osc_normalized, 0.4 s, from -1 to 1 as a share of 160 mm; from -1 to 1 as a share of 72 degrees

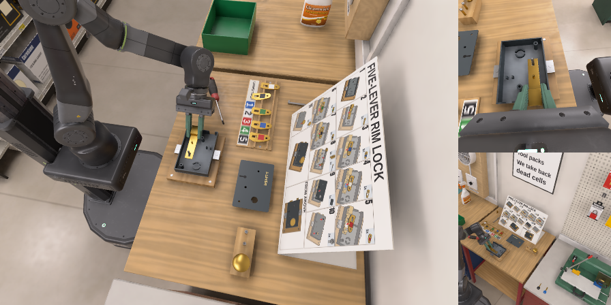R 460 30 938, -1 -62 -79, -100 1 1, 25. Base. Camera 681 -398 1672, -12 46 -88, 98 18 -4

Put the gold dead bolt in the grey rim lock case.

[-0.003, -0.005, -0.007, -0.005, 0.001, -0.006, 0.28, 0.000, 0.000, 0.000]
